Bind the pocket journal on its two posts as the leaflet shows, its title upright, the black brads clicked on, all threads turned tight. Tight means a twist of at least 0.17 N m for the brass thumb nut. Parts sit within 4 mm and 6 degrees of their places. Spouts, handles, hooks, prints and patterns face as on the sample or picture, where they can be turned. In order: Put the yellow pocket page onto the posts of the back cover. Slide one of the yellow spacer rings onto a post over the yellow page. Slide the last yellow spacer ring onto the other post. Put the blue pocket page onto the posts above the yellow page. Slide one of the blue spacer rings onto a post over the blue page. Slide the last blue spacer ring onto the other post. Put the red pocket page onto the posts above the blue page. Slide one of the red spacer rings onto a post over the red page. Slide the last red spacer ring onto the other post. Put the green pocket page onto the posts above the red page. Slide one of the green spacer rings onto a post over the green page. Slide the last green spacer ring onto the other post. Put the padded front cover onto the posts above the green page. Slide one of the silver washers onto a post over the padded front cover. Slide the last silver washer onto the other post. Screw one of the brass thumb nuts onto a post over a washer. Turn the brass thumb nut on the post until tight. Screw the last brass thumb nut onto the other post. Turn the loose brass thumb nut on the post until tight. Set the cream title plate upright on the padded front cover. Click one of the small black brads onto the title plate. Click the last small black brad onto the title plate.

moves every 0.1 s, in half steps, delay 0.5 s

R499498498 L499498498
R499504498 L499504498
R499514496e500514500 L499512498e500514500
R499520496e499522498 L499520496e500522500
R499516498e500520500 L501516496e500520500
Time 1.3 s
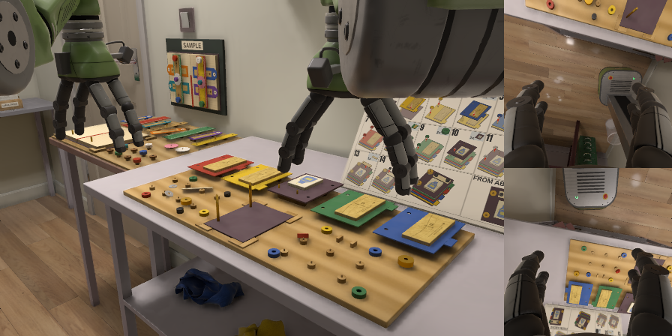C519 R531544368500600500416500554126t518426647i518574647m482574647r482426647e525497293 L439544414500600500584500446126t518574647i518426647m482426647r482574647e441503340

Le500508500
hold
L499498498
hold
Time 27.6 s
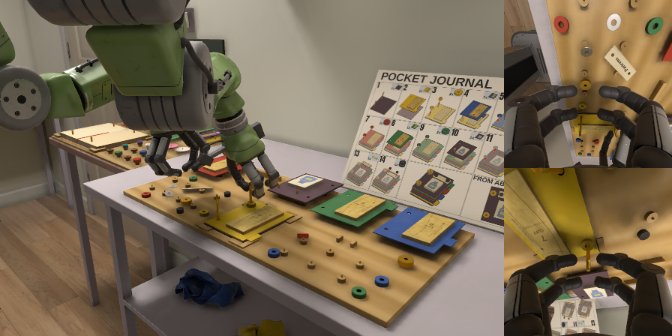C519 R505582452531593518451500587029t518477631i518521631m482519630r482481630e480517364 L465578459516597484570500571028t518522631i518478631m482478631r482522631e408526408

R605500446494536514500t500482500i500518500m500517500r500483500 L532514458
R606504448496536514500t500487500i500514500m500514500r500486500 L527512465
R603512447498536513500 L521510471
R603516447499536512500 L514506479
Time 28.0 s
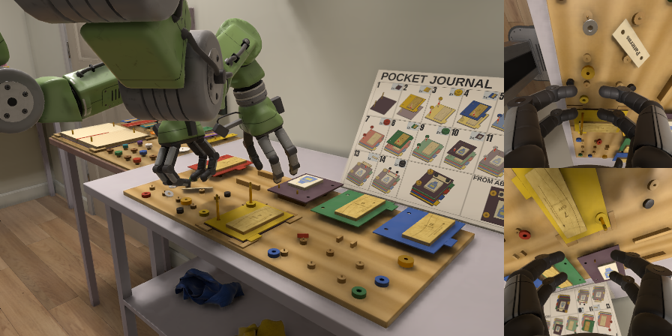C519 R516570446528595513462499593072t518456644i518544644m482544645r482456645e483514363 L470582451516598484570500571028t518522631i518478631m482478631r482522631e407527406

R603520447499534512500 L509504484
R603522447500534513500 L504504491
R601522448502534512500
R592524451504532512500
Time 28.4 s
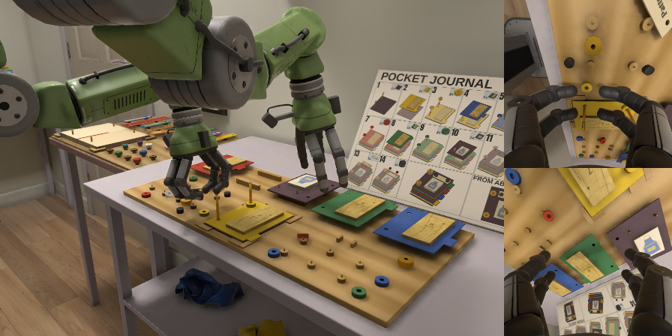C519 R538569435519598503488499599115t518434647i518565647m482565647r482435647e491511365 L477585443515598484570500571028t518522631i518478631m482478631r482522631e406528406

R579522458503528510500 L499498498
R560516468501522506500
R541510478502514504500
R517504489
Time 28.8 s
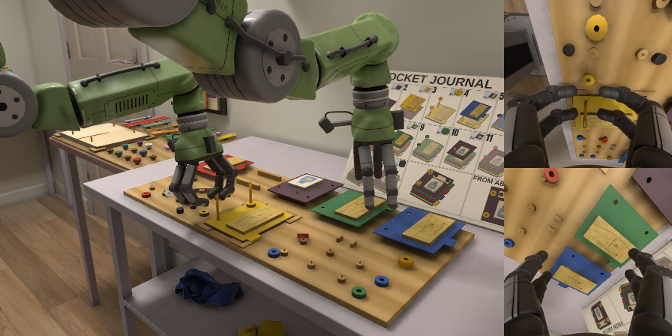C519 R560574424509600499514500599120t518432647i518568647m482568647r482432647e503510367 L480586439516598484570500571028t518522631i518478631m482478631r482522631e406528406

R504500495500502500500
hold
hold
hold
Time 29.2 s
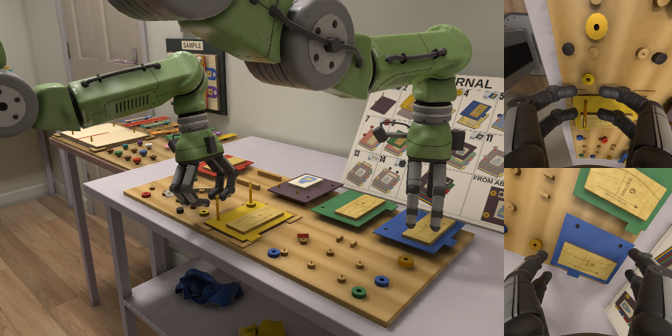C519 R577578416501600500534500594120t518432647i518568647m482568647r482432647e516506368 L480586439516597484570500571028t518522631i518478631m482478631r482522631e406528406

R497498499
R497498499500506500500 L497508499
R497498499500516500500 L496524502
R497498499502530499500 L496530502
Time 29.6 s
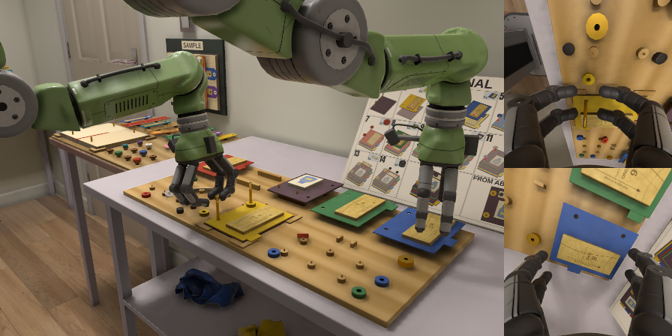C519 R580579414500600500537500593120t518432647i518568647m482568647r482432647e519506368 L480586439516597484570500571028t518522631i518478631m482478631r482522631e406528406

R497498499500544500500 L498526501
R497498499500546500500 L499516498
R500498500499538498500
R499500498500524500500
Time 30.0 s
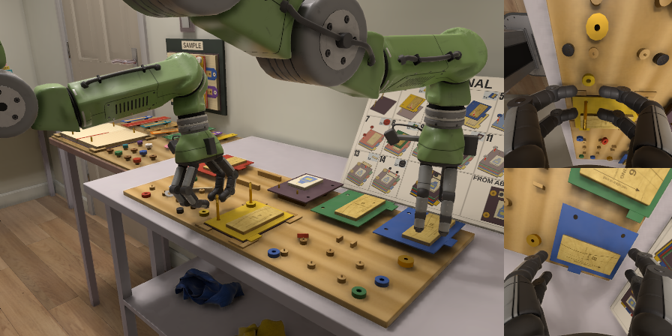C519 R580579414500600500540500592120t518432647i518568647m482568647r482432647e518506368 L480588439516597484570500571028t518522631i518478631m482478631r482522631e406528406

R499498498500510500500
hold
hold
R497498499
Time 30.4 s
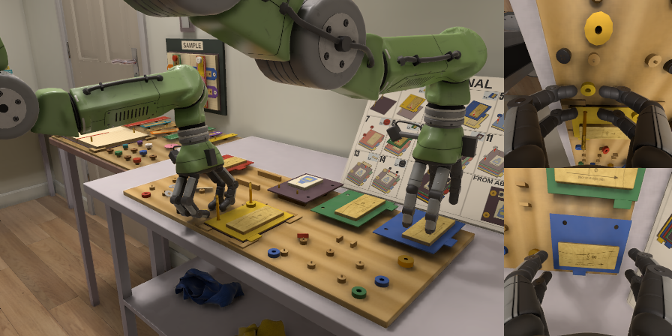C519 R580579414500600500565500576120t518432647i518568647m482568647r482432647e518507368 L480593440516597484570500571028t518522631i518478631m482478631r482522631e406529406

hold
hold
R496498500
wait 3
Lt500495500i500505500m500505500r500495500
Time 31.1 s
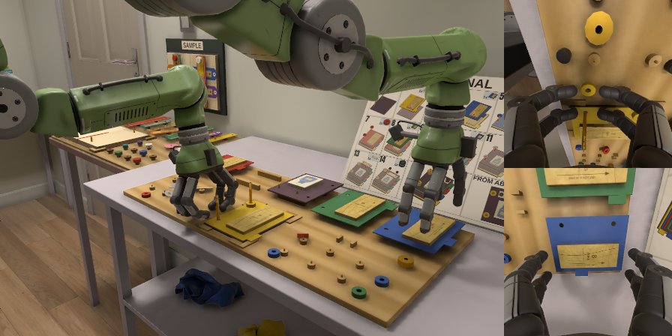C519 R580579414500600500570500571120t518432647i518568647m482568647r482432647e518507368 L480593439516597484570500571028t518522631i518478631m482478631r482522631e406529406

Lt500491500
Lt500496500i500505500m500505500r500495500
Lt500498499i500505500m500505500r500495500
Lt500503499i500501500m500505500r500495500
Lt500501499i500502499m500502499r500498499
L497498499t500500499i500502498r500499498
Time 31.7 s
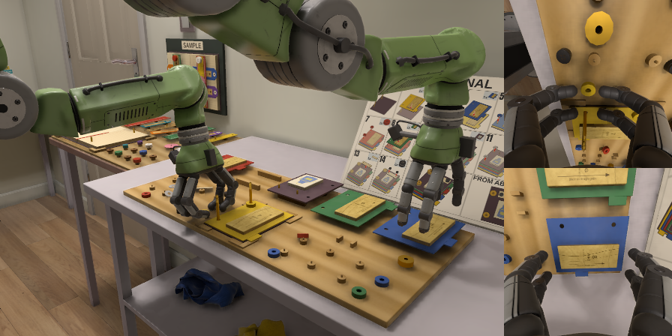C519 R579579414500600500570500571120t518432647i518568647m482568647r482432647e518507368 L480593439516597484570500571026t518520631i518479631m482479631r482521631e406529406

L497494499t500497499i500504498m500502498r500498498
L499482498m500502499r500498499
L501468497t500500501i500499501m500499501r500501501
L505450493t500498499i500502499m500501500r500499500
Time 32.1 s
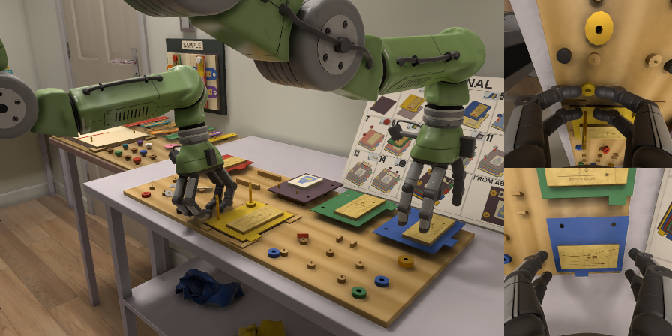C519 R579579414500600500570500571120t518432647i518568647m482568647r482432647e518507368 L480593439516597484570500571016t518516631i518484631m482486631r482514631e406529406

L511432487
L521428475t500498499i500503499m500502499
L531440461499500498500r500498500
L535462456
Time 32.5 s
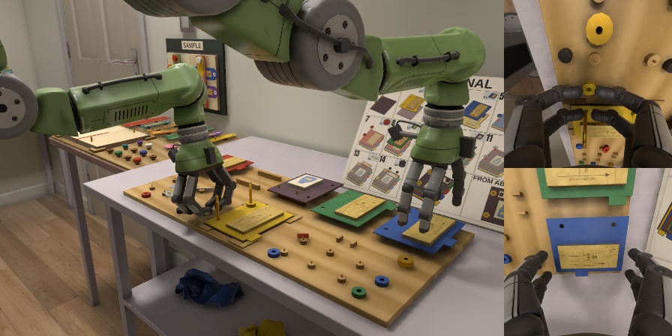C519 R579579414500600500570500571120t518432647i518568647m482568647r482432647e518507368 L480591439516597484570500571014t518516630i518485630m482488629r482512629e406529406

L531482461m500501500
L522496473
L509500486
hold
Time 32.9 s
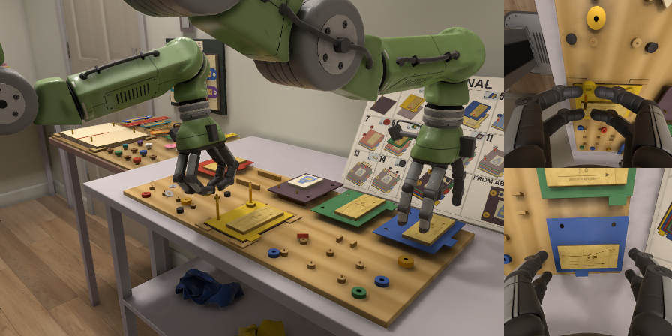C519 R579579414500600500570500571120t518432647i518568647m482568647r482432647e518507368 L482578437516598485570500571014t518515630i518485630m482488629r482511629e407527407

hold
hold
hold
hold
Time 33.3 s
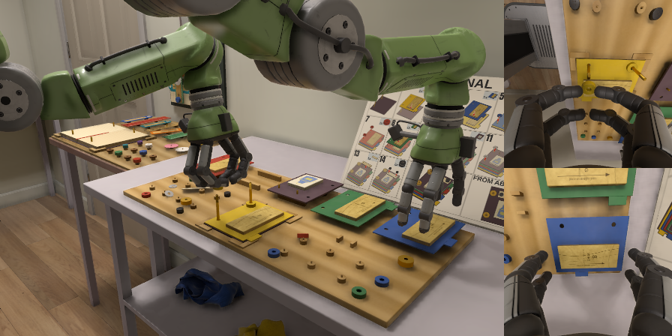C519 R579579414500600500570500571120t518432647i518568647m482568647r482432647e518507368 L489573429516597484570499571014t518515630i518485630m482489629r482510629e409526408

hold
hold
R498512501e504492503 L492508506
R496526502 L490516510501500502500
